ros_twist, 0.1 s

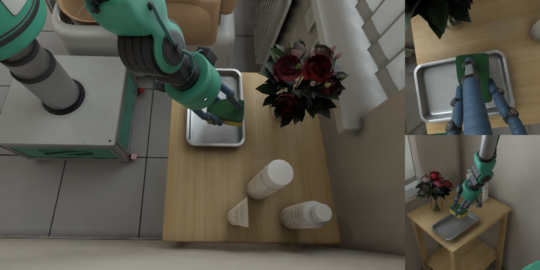R 709 -295 88, 46 11 -88, 49 -86 15, 57. Camera 646 -593 655, 1 37 -93, 100 1 2

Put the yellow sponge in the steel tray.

twist: {linear: {x: -0.078, y: 0.096, z: -0.071}, angular: {x: 0.02, y: -0.03, z: 0.33}}
gripper: {position: 0.056}
